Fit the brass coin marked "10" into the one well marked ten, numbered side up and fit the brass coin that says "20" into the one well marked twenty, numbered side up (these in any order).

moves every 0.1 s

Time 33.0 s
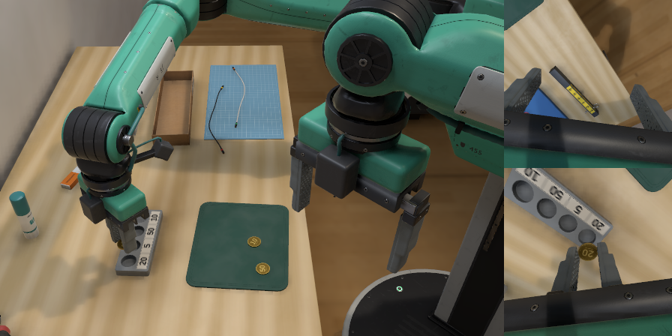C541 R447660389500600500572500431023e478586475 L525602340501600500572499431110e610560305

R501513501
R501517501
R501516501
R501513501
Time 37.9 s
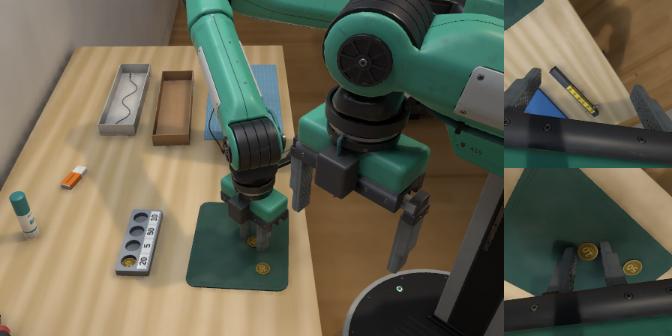C541 R500674401500600501572500431030e479590487 L525602340501600500572499431110e610560305

hold
R501500500500500500496
hold
R502500500500500500496
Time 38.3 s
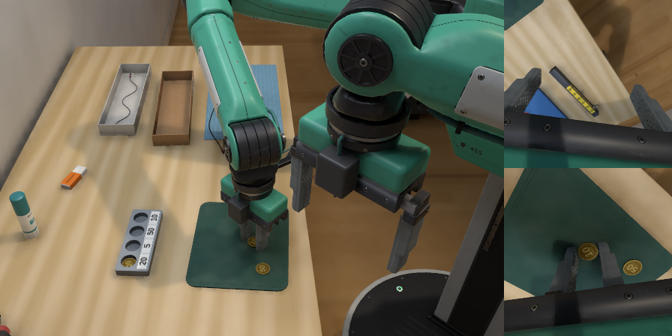C541 R500674401500600501572500431023e479590487 L525602340501600500572499431110e610560305

hold
R502500500500500500496
hold
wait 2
R500490500
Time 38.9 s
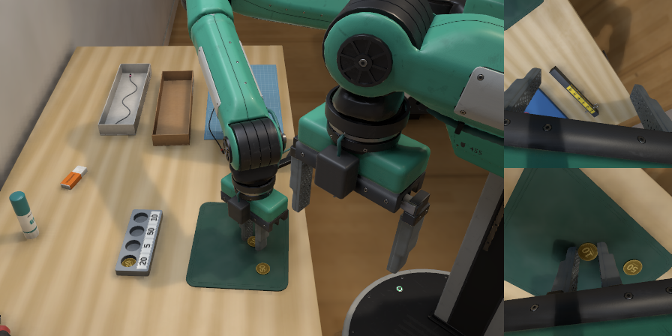C541 R500674401500600501572500430023e479590487 L525603340501600500572499431110e610560305

R497480501
R484475504e504490511
R470476508
R459482510
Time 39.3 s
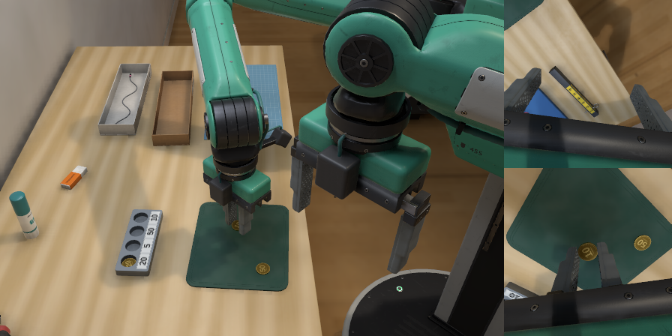C541 R491664404500600500572500431023e481587492 L525602340501600500572499431110e610560305

R453488511
R451492512500500501500
R451494512
R451495512e502498506
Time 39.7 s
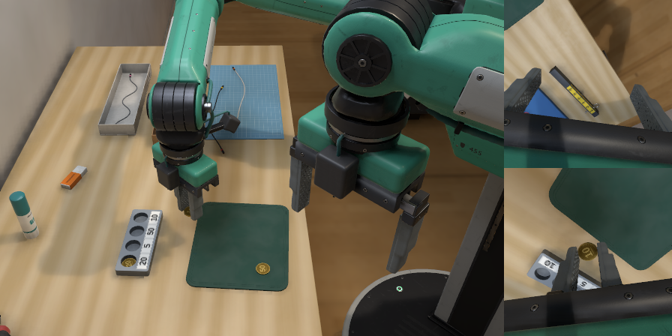C541 R469661409500600500572500431023e483588499 L525603340501600500572499431110e610560305

R452495511
R457496510
R464497509
R473498507
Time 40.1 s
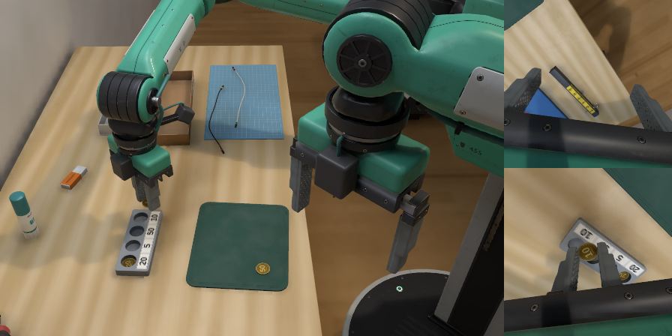C541 R452660413500600500572500430023e483588499 L525603340501600500572499431110e610560305

R481499505
R491500502
R498499501
hold
hold
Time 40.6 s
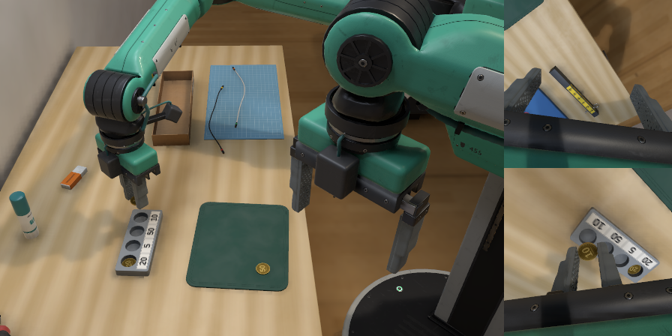C541 R448660414500600501572501430023e483588499 L525603340501600500572499431110e610560305

R501506500
R501513500
R501516500
R501515500
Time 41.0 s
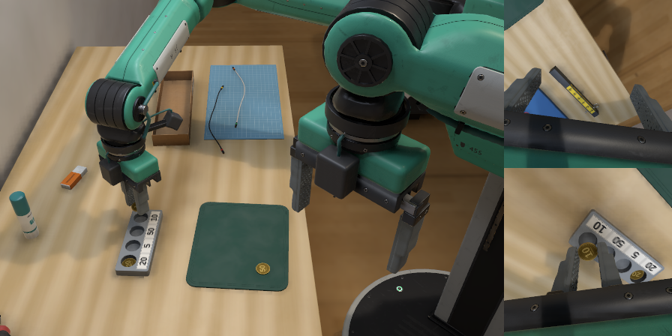C541 R448664414500600501572501431023e483590498 L525603340501600500572499431110e610560305

R502513501
R502509501
R501506501
R501503500
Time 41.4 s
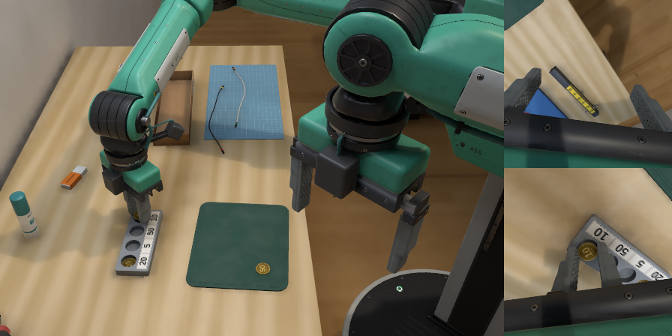C541 R448670414500600501572501431023e482591497 L525603340501600500572499431110e610560305

hold
hold
hold
R501499500500500500510
R501499500500500500507
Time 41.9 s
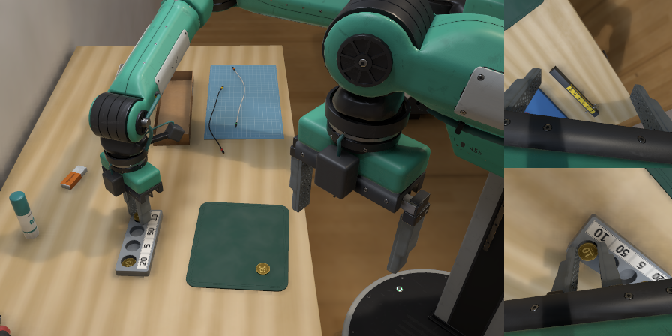C541 R448671414500600501572501431031e482591497 L525603340501600500572499431110e610560305

hold
hold
R502495501500500500512
R502490501e500495499
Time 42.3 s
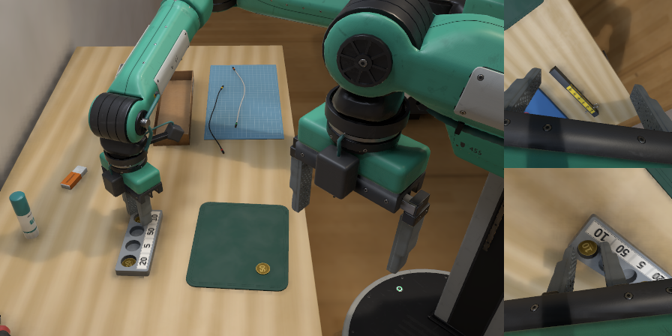C541 R448670414500600501572500431038e482591497 L525603340501600500572499431110e610560305

R501480500e501492501
R501470499e501492501
R501460499e502492503
R502453500e502487501
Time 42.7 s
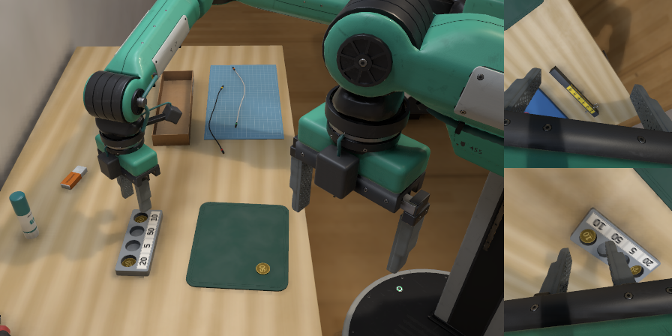C541 R448659414500600500572500430042e483588499 L525603340501600500572499431110e610560305

R501451500
R501455500
R502469500500500500500
R502485500
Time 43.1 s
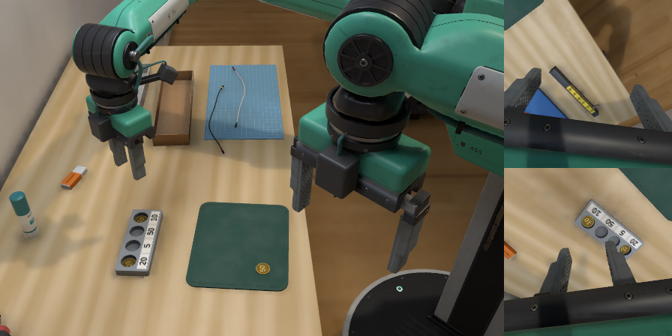C541 R448641414500600500572500431042e484583500 L525602340501600500572499431110e610560305

R501496500
hold
hold
hold
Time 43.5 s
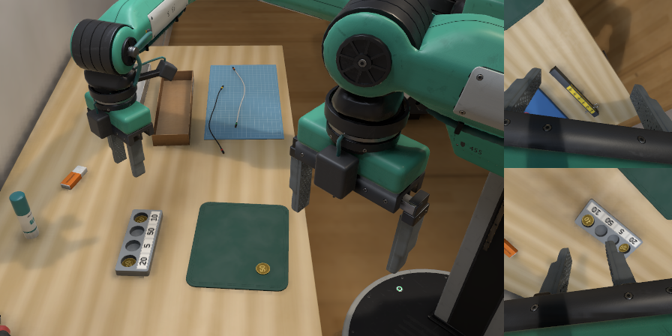C541 R448641414500600500572500430042e484583500 L525603340501600500572499431110e610560305

hold
hold
hold
hold
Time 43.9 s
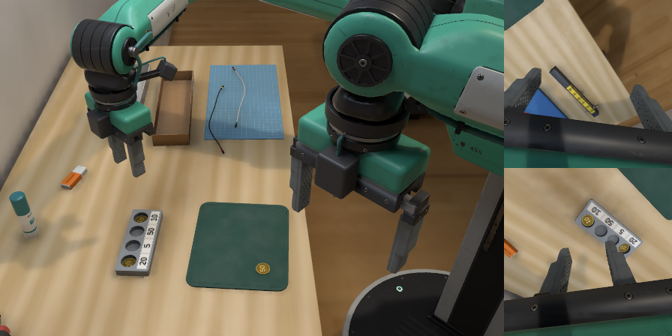C541 R448641414500600500572500430042e484583500 L525603340501600500572499431110e610560305

hold
hold
hold
hold
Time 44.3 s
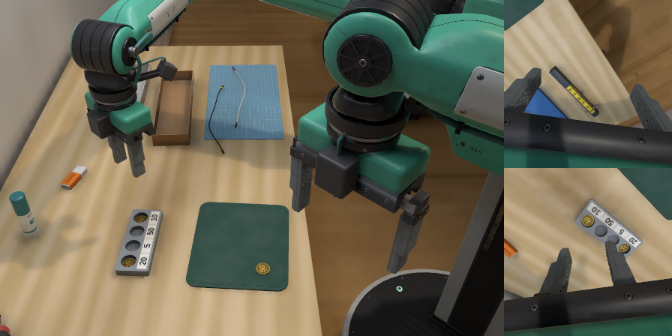C541 R448641414500600500572500430042e484583500 L525603340501600500572499431110e610560305

done
